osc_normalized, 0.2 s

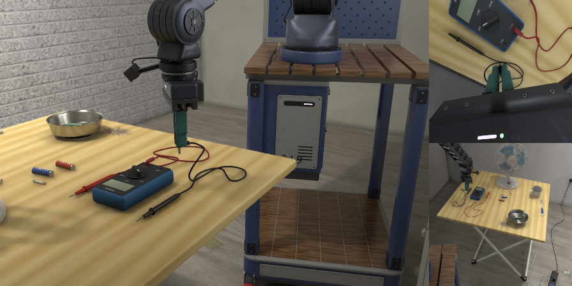R 880 -326 99, 0 0 -100, -90 -44 0, 7. Camera 1673 -101 387, -92 -18 -34, -19 98 -1

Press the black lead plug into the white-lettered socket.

[-0.015, -0.119, -0.029, -0.007, -0.001, 0.394, 1.00]
